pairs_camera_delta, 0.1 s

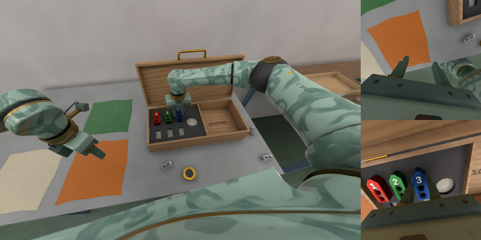R -10 -36 637, 0 58 81, 98 -15 10, 32. L -294 107 406, 0 58 81, 93 30 -21, 60. Base. Head -14 54. Camera 594, 0 -58 -81

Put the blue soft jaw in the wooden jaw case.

R: position x=+0 y=+3 z=+4 grip=-32 | L: position x=+0 y=+0 z=+0 | base forward=+0 left=+0 turn_left=+0.0
